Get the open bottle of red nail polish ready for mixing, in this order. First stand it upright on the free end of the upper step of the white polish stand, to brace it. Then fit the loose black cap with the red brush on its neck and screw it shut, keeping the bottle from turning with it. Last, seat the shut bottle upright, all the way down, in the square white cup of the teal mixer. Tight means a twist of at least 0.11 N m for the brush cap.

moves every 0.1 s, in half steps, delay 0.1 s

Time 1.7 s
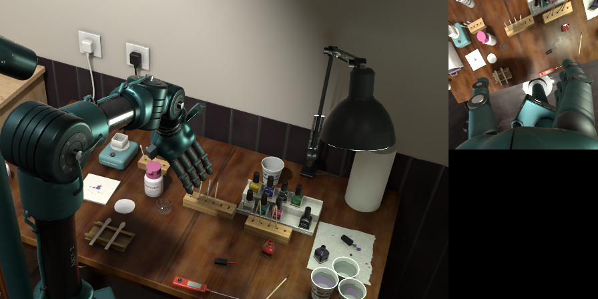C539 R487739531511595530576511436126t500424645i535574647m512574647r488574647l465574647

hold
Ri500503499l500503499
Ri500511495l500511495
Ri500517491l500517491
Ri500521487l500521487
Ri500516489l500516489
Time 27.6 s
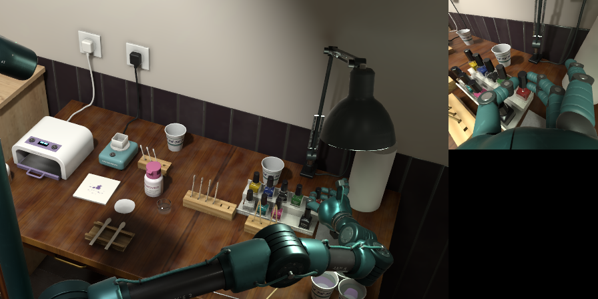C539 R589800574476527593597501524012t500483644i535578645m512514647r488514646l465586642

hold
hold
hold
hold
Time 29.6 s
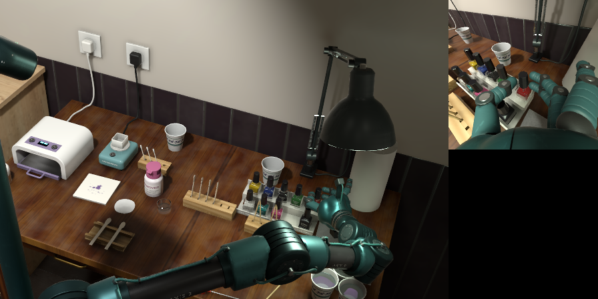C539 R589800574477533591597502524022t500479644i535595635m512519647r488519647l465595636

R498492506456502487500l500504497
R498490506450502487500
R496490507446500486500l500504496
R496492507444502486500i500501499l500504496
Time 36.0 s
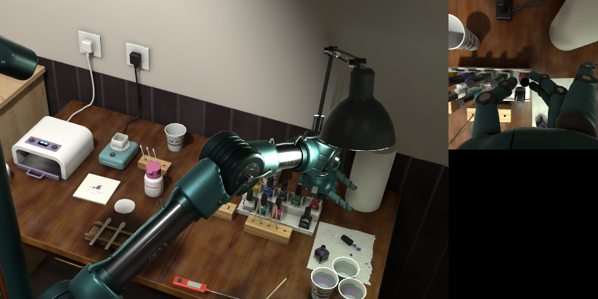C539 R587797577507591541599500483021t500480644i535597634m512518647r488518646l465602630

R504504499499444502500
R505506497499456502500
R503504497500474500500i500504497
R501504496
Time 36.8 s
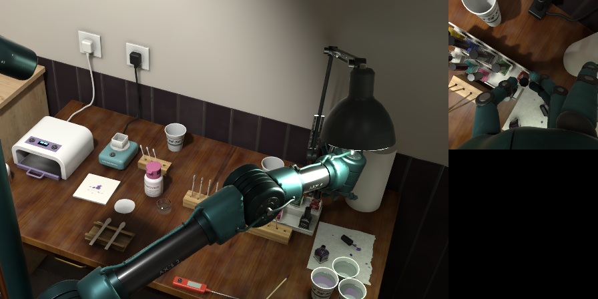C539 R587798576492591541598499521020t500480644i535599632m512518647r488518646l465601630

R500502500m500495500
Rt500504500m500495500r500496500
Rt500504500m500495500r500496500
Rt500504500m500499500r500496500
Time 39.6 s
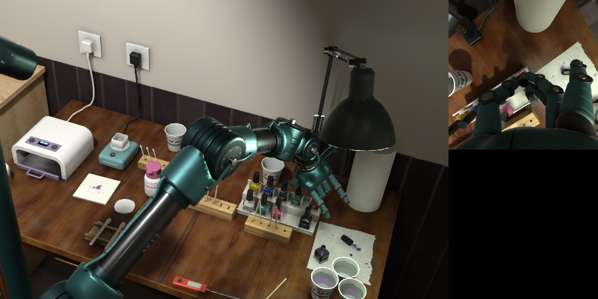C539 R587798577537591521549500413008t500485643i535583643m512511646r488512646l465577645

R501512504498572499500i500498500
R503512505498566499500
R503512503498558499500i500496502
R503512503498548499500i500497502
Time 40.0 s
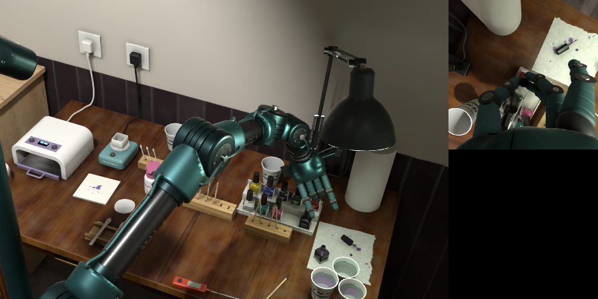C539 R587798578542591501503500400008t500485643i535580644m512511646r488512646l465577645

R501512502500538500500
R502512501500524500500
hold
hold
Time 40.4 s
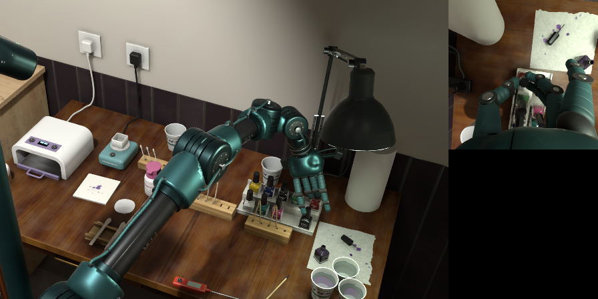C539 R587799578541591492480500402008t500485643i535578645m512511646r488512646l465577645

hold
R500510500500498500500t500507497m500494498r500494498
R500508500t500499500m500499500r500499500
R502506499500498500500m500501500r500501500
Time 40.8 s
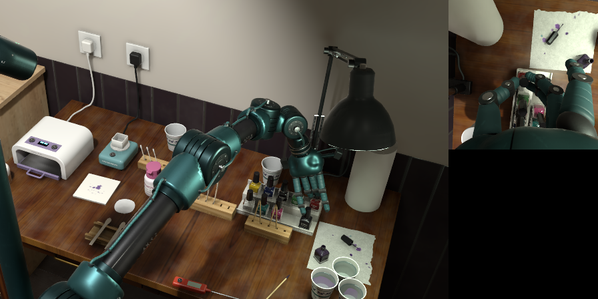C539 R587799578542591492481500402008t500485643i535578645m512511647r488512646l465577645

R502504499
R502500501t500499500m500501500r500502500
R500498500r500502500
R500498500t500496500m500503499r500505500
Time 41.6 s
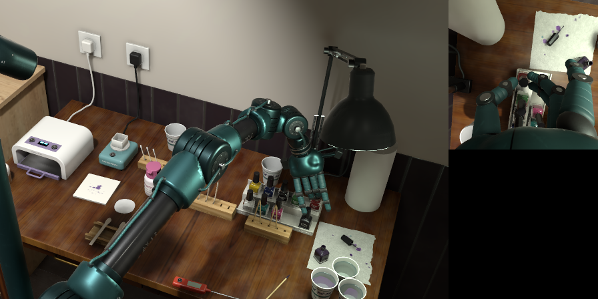C539 R587798578542591495489500401018t500480644i535578645m512516646r488518646l465578645

R499498496500440500500i500514492m500502501r500500501l500517491
R500498494502430501500t500499501i500513491l500515490
R500500494501422502500i500512491l500511492
R500500494501416502500i500510493l500507494
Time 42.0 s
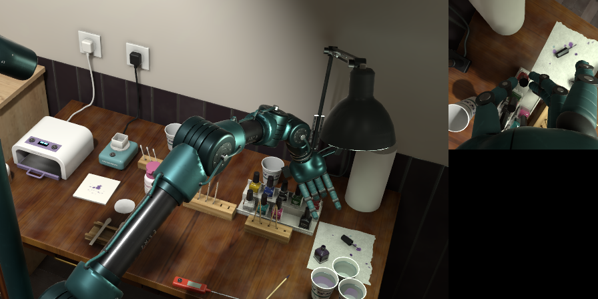C539 R587798577541590513532499405020t500480644i535594636m512518647r488518647l465596634

R502500494501410502500
R504500495502410501500l500501499
R506500493502408501500
R506500495501412502500i500502498
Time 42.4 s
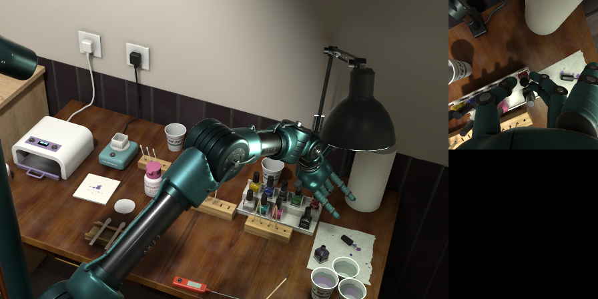C539 R587798577525591534582499442021t500479645i535601631m512518647r488518647l465599632

R507500496501416502500i500502498l500504497
R507500498502424501500
R507500498502432501500l500502498
R505502497499444502500
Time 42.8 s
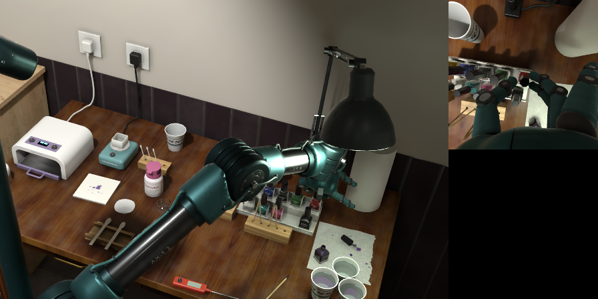C539 R587797577503591542600499495021t500479645i535601631m512518647r488518647l465602629

R505506497499456502500i500503497
R502506499500474500500
hold
R498500499
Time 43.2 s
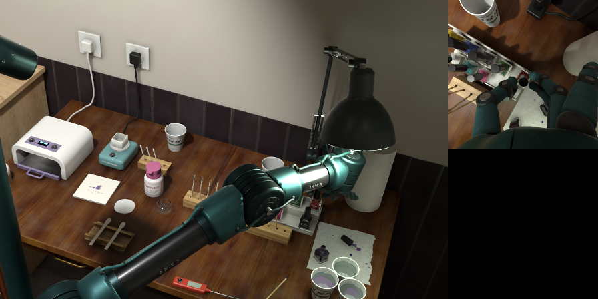C539 R588798576492591541598499521021t500479645i535601631m512518647r488518647l465603629

hold
hold
Rt500502500i500502498m500497500r500498500
Rt500506500m500494500r500495500
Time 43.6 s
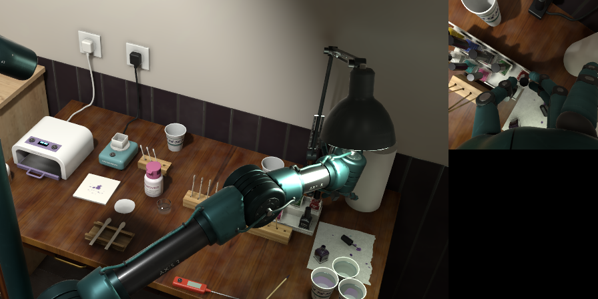C539 R588798576492591541598500521021t500479645i535601631m512518647r488518647l465603629

Rr500494500
Rt500505500m500494500r500494500
R499500502m500499500r500494500
Rt500504499m500496499r500497499
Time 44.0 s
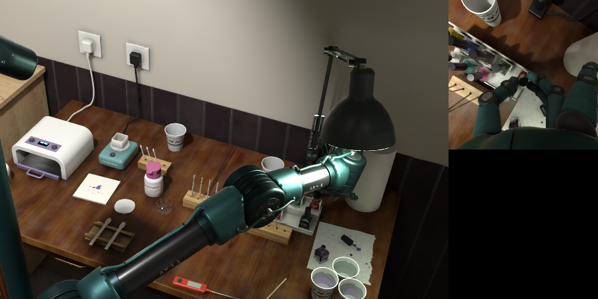C539 R588798576492591541598500521012t500483645i535600631m512513648r488513647l465603629

Rt500510496i500500499m500491496r500493497l500496504
Rt500513494i500496503m500489495r500491495l500494505
Ri500494505r500492496l500494505
Rt500513495i500495504m500490496r500491497l500494505
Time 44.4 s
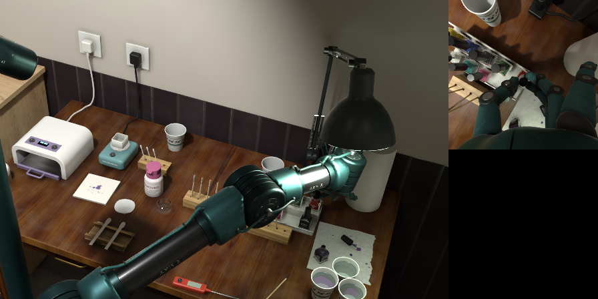C539 R587798576491591541598500521009t500484644i535595636m512512647r488511646l465599633

R500502500i500497502r500491497l500494505
Ri500497502l500493505
hold
R500504500t500513495i500497502m500489496
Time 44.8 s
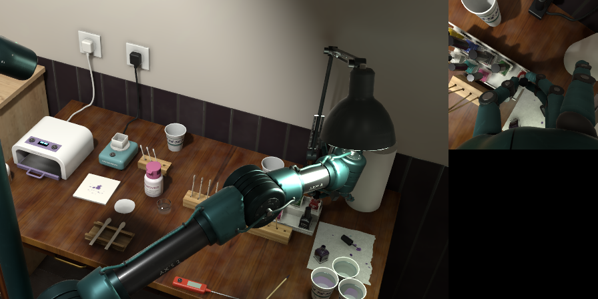C539 R587798576492591541598500521009t500485644i535590639m512512647r488511646l465591639

R500506500502502501500i500497502l500496503
R500508500501514502500t500515494m500488495r500489496l500495503
R500510500499528502500t500517493m500487495r500488495l500496502
R498512501498540499500m500486495l500499500
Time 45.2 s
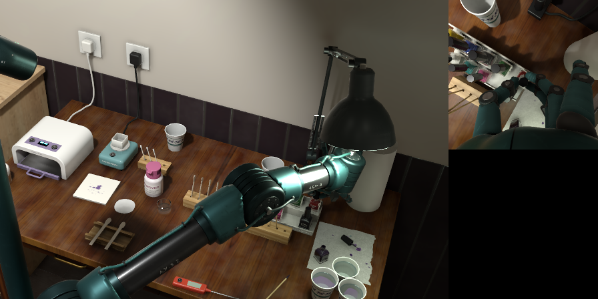C539 R587798576493590542599500515009t500484644i535588641m512512647r488511646l465586642

R498512501498550499500r500488495l500498501
R496512501498560499500l500496502
R495512503500568500500
R495512503500574500500
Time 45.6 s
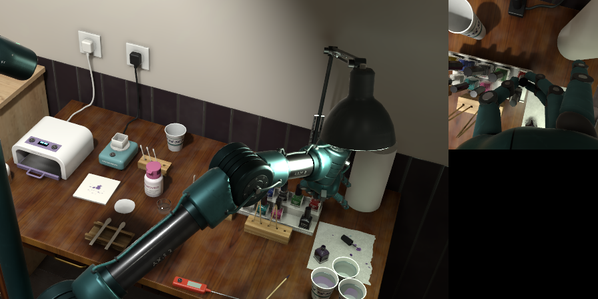C539 R587799576509591541598500478008t500484644i535587641m512511647r488511646l465583643

R497512503498578499500l500498501
R496512505498582499500
R498512506498584499500
R498514506498584499500
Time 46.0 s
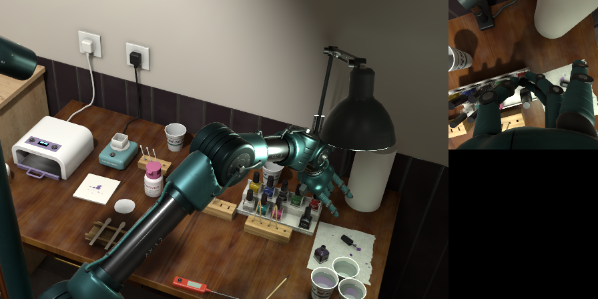C539 R587799577529591531572501430008t500485644i535587641m512511647r488511646l465581644

R500512506498582499500
R500514506498578499500
R502514507500572500500
R503514505500564500500
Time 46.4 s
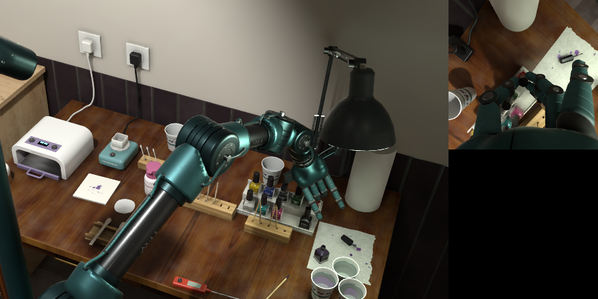C539 R587799577541591510524500403008t500485644i535587641m512511647r488511646l465580644

R503512505498558499500
R503512503498548499500
R503514503501538498500
R504512501501524498500
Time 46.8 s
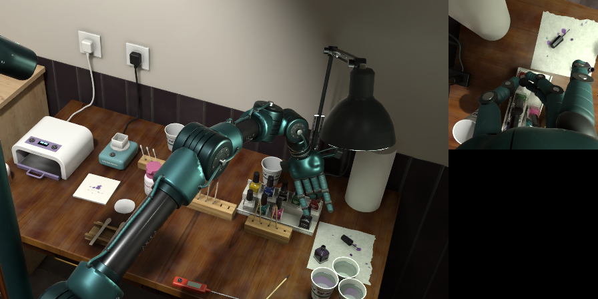C539 R587799578541591495487500401008t500485644i535587641m512512647r488512646l465580644

hold
hold
hold
R502510499500498500500t500513495m500489496r500490497l500499500
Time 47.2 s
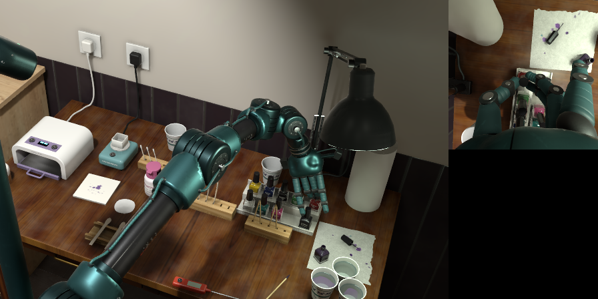C539 R587799578542591492480500402008t500485644i535587641m512512647r488512646l465580644

R502508499500496500500t500504499m500496499r500496499
R502506499t500499500m500501500r500501500l500501500
R502504501l500501500
R502502501t500499500r500501500
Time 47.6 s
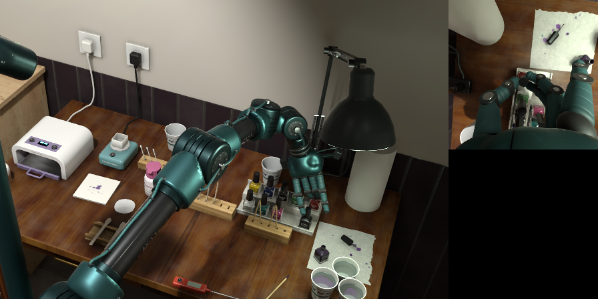C539 R587799578542591492482500402011t500484644i535587641m512513647r488513646l465581644

R502500501t500499500m500501500r500501500
R502498499t500497500m500503500r500503500
R502496499500498500500t500495500i500505497m500506499r500505500l500507496
R501494498500484500500t500495500i500508494m500506499r500506500l500512493
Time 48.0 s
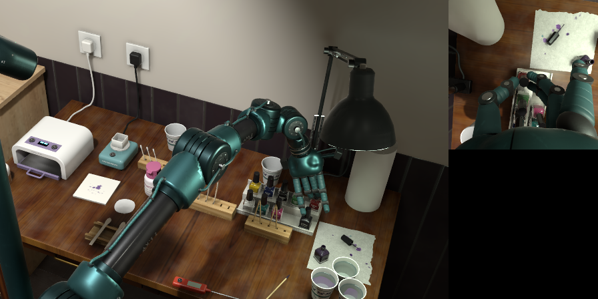C539 R587799578542591492482500402015t500482645i535587641m512515647r488515646l465581644

R501494498500468500500t500497499i500508494m500503499r500503500l500516489
R499494496500452500500t500499500i500508494l500514490
R499498498500442500500i500508493m500499500l500510492
R499498496500430500500i500506495l500506495
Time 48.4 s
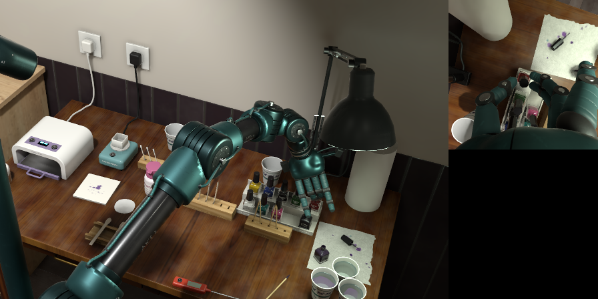C539 R587798578543590503507499400022t500479644i535597634m512519646r488519646l465598633

R500500494501422502500i500503497l500503497
R500500492501416502500i500504496l500502498
R502500492501412502500
R504500495502408501500
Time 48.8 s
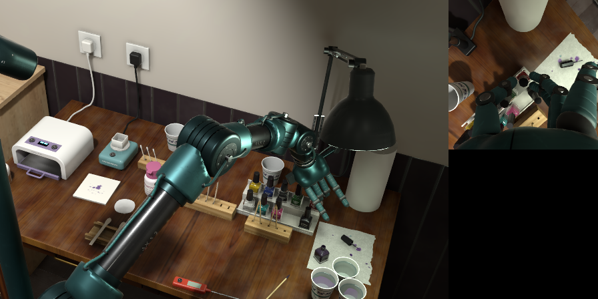C539 R586798577534591524559499419022t500479644i535599632m512518646r488519646l465602630

R506500493502408501500
R506500495501412502500
R507498496501418502500
R507500496501424502500
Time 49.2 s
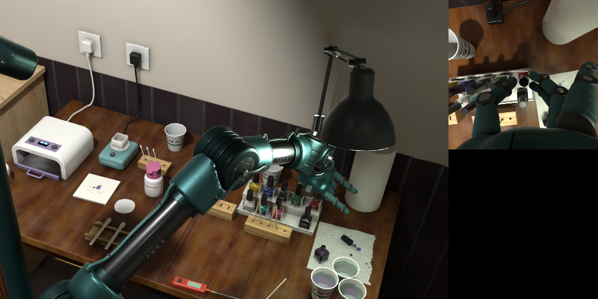C539 R587798577513591540595500470021t500479644i535599632m512518646r488519646l465602629

R505500497502434501500
R505504497500444500500
R504504499500456500500
R502506499499474502500
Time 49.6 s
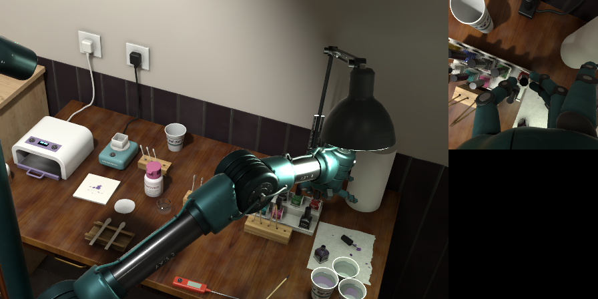C539 R587797576495591542599499514021t500479644i535599632m512518646r488519646l465602629

hold
hold
hold
R500502500t500502500i500504497m500499500r500499500
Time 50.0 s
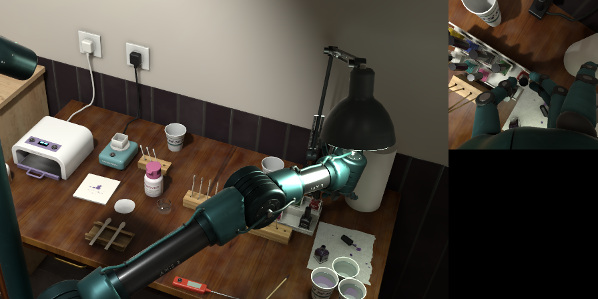C539 R588798576491591541598500521021t500479644i535599632m512518646r488519646l465602629

Rt500505500m500496500r500496500
R500502500t500505500
Rt500505500m500496500r500496500
Rt500505500m500495500r500495500
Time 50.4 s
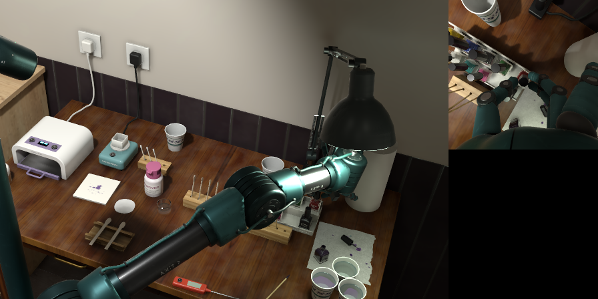C539 R588798576491591541598500521015t500482644i535602630m512515646r488516646l465602629

R500502500t500505500
Rt500500499m500501500r500495500
R499504502500502500500t500504498i500499500m500497499r500498499
R499508502500514500500t500511496i500496503m500492497r500493497l500496504
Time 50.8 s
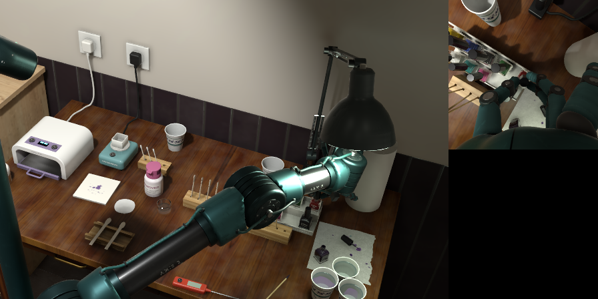C539 R588798576491591541598500521011t500484645i535602629m512514647r488513647l465602629

R498510501500528500500t500516493i500494505m500488495r500490495l500494505
R496508501500540500500t500517493i500494505m500488495r500489495l500494505
R496510499500550500500i500494505l500494505
R496508501498560499500i500493505r500488495l500494505
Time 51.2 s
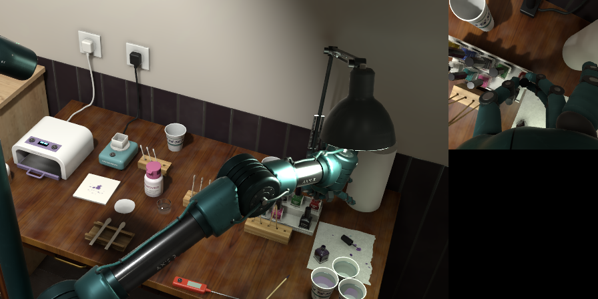C539 R587799576500590543600500500008t500486644i535596634m512512646r488513646l465597634

R496508501498566499500i500493504l500493505
R495508503498572499500i500493504
R496508501498578499500i500493504
R495510503498582499500i500493504l500496503
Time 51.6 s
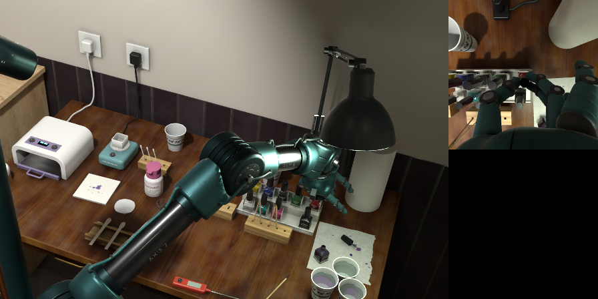C539 R587799577519591538589500454008t500486644i535588640m512512646r488513646l465590639

R497510503498584499500i500493504l500495503
R497510503498584499500i500494503l500496502
R499510504498580499500i500495503l500499500
R499510504498576499500l500499501
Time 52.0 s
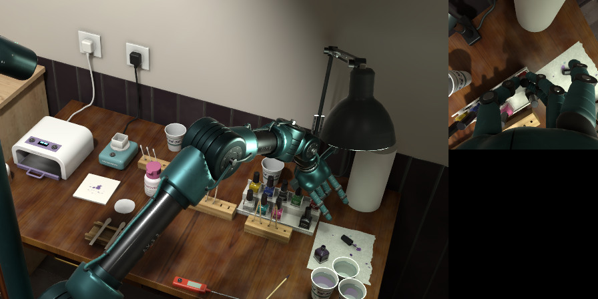C539 R587799577537591521548500413008t500486644i535580644m512512646r488513646l465585642

R499510504498572499500i500498501l500497502
R501510504500566500500l500497501
R501508502500558500500t500515493l500502499
R502508501498548499500l500501499
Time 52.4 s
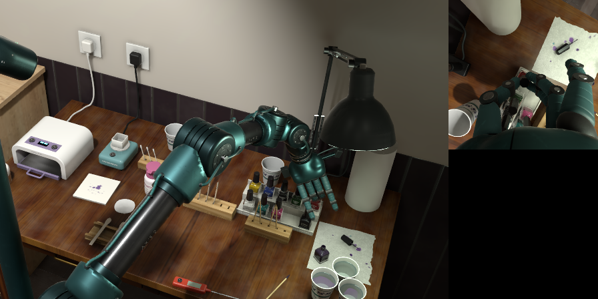C539 R587799578542591502502501400008t500486644i535578645m512512646r488513646l465582644

R499510502498538499500
R500510500500524500500r500487495l500500499
Rt500514494l500498501
Rl500496502
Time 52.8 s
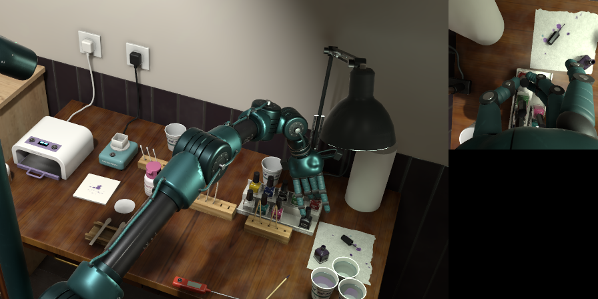C539 R587799578542591492480501402008t500486643i535578645m512512646r488513646l465584642

hold
R500508500t500511496m500491497r500490497l500498501
R500506500498498501500t500504499m500497499r500497499l500501499
Rt500499500m500501500r500501500l500503499
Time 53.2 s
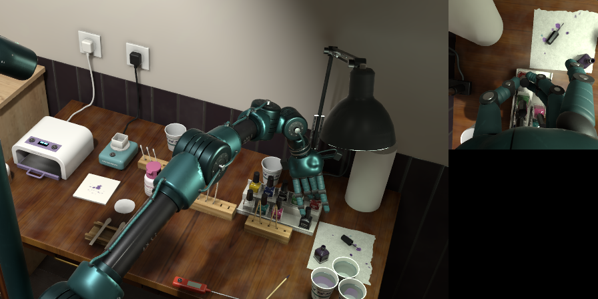C539 R587799578542591492480500402008t500486644i535578645m512512646r488513646l465580644

R501504498500498500500
R501502498t500499500r500501500
R501498498m500501500r500501500
R500498500t500497500m500503500r500504500
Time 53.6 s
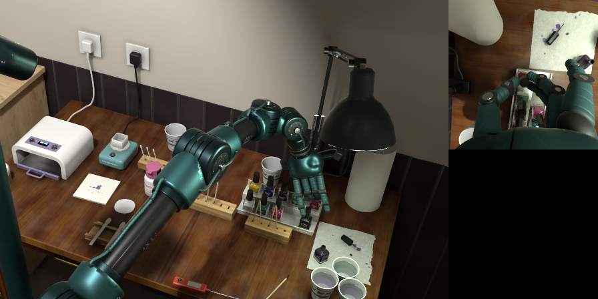C539 R587799578542591492481500402012t500484644i535578645m512514646r488514646l465584643

R500496500m500503500r500504500
R500494500500496500500t500497499m500503499r500504500
R500494500500484500500m500501500r500501500
R501494498500468500500t500499500i500509495m500501500l500507495
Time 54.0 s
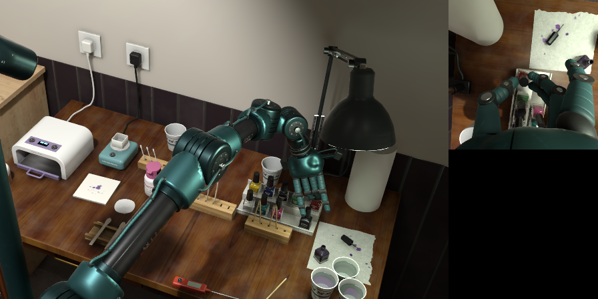C539 R587799578542591493483500401017t500482644i535578645m512517646r488518646l465583643

R499496498500452500500t500498500i500514492l500512492
R499498496500440500500t500498501i500514492l500513491
R500500494502430501500i500513492m500501501l500511492
R500500494501422502500i500510493r500501501l500508493
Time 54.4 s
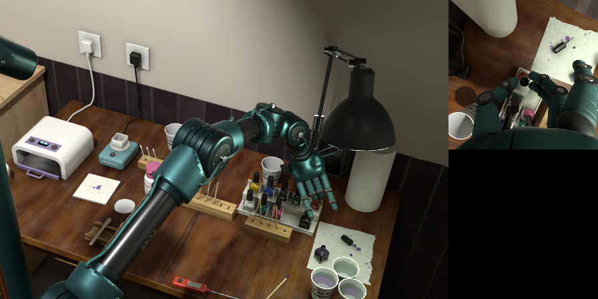C539 R587798577542590507519499402019t500480644i535591638m512517646r488518646l465595635

R500498494501416502500i500509493m500501500l500506495
R502500494502412501500i500506495
R504498493502408501500
R504500495501408502500
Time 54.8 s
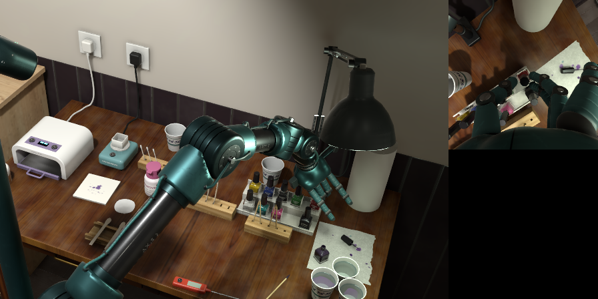C539 R586798577530591530571499430021t500480644i535601630m512518646r488519647l465603629

R507498496501412502500i500501499
R507502496501416502500
R507502498502424501500
R505502497502434501500
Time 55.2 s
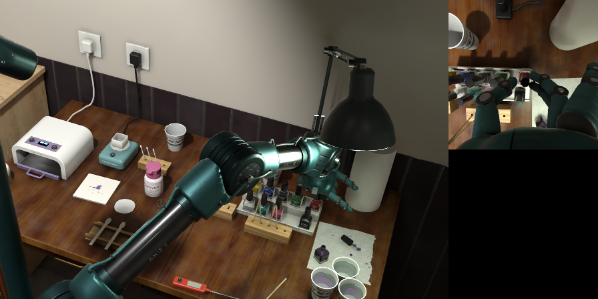C539 R587798576507591541599500483021t500480644i535602629m512519646r488519647l465603629

R504502499499444502500
R505504497499456502500
R503506497500474500500
hold
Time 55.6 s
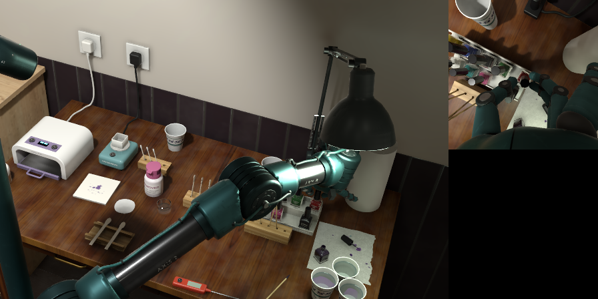C539 R588798576492591541598500520021t500480644i535602629m512519646r488519647l465603629

hold
hold
R502502499t500502500m500499500r500497499
Rt500505500m500495500r500494499
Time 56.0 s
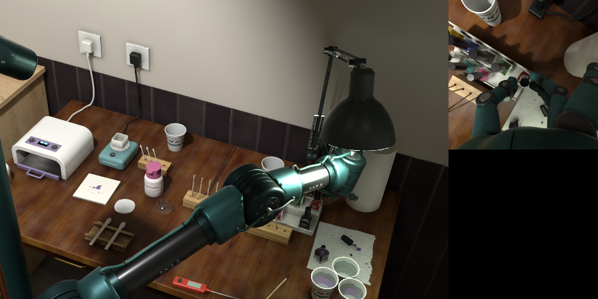C539 R588798576492591541598500521021t500480644i535602629m512519646r488519647l465603629

R502502501r500494500
R500502500t500505500m500495500r500495500
Rt500505500m500495500r500495500
R500502500t500501500m500499500r500499500
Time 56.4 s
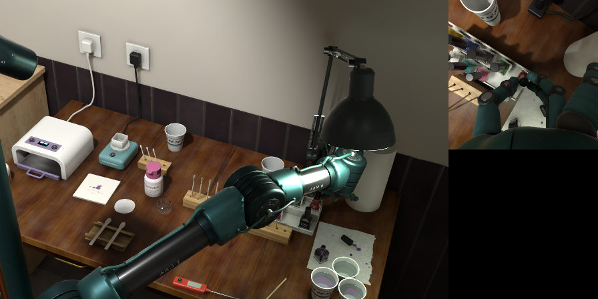C539 R588799576491591541598500521012t500483645i535602629m512514647r488513647l465603629

R500506500t500508496i500498502m500493497r500493497l500499501
R500510500t500517492i500494505m500487494r500486494l500496504
R500516500t500523488m500482491r500482491l500493506
R500520500499502502500i500494505m500483492l500493506
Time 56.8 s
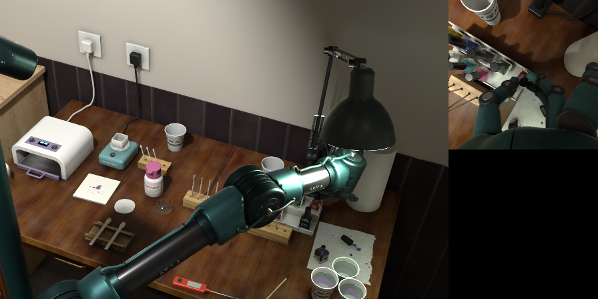C539 R588799576492591541598499521009t500485644i535599632m512512646r488511646l465600631

R498524501499514502500i500494505l500493505
R498526501499530502500i500493505r500483493l500493505
R496528501499544502500i500493505
R496530501498556501500l500493504
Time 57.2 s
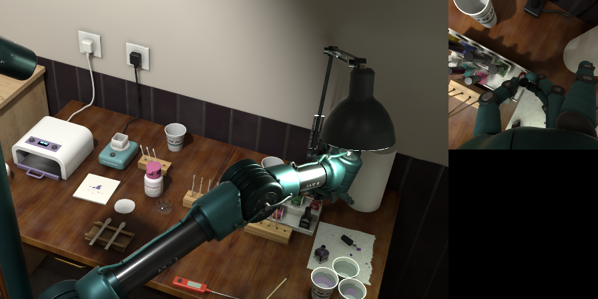C539 R588800576497590543600500508008t500485643i535592638m512512645r488511645l465591638

R493530502498564501500i500495503
R493530502498570501500l500495503
R495530503498574501500i500497502l500495503
R494530505498574501500i500496502l500495503
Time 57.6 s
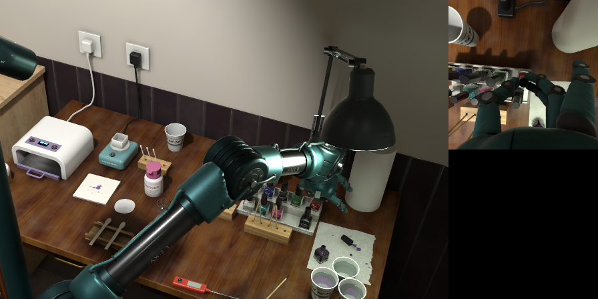C539 R587800576516590540593500463008t500485643i535586641m512512645r488512645l465585642

R494530505498568501500
R496530505498564501500
R497530503498552501500i500498501
R497530503499542502500
